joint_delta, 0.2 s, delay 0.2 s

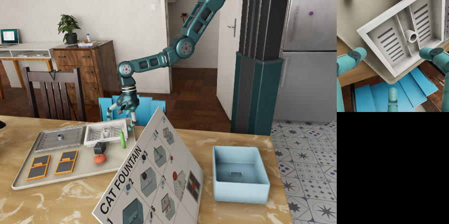R joints -5 31 54 15 -85 63, 581 19 86, 31 -33 -89, 41 -80 44, 99, tips 0 -58 153, 50 29 152, -50 29 153. Torso joints 784. Base. Camera 614 988 592, -22 -86 -46, -96 28 -6

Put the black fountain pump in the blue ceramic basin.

R500511449501539488501t500500500i500501500m500501500 B500500500
